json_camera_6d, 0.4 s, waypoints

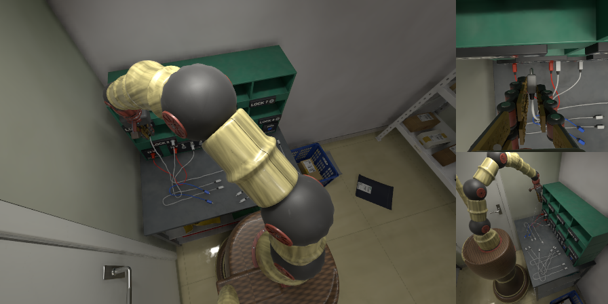R -338 -81 853, -6 30 95, 97 -22 13, 12. Base. Camera 1824, 0 -50 -87
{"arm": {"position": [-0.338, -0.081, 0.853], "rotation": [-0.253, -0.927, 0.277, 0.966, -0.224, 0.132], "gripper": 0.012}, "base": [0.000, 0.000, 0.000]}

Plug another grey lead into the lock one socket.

{"arm": {"position": [-0.338, -0.081, 0.853], "rotation": [-0.252, -0.927, 0.278, 0.966, -0.224, 0.131], "gripper": 0.000}, "base": [0.000, 0.000, 0.000]}
